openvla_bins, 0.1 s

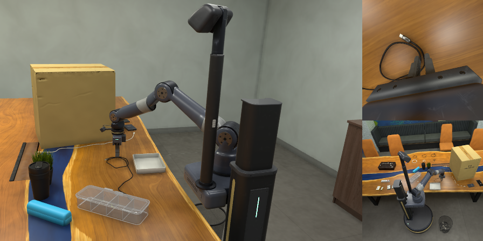R -355 187 1739, -6 96 29, -14 -29 95, 14. Camera 1491, 6 -95 -29

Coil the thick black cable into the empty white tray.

130 122 122 129 117 124 33
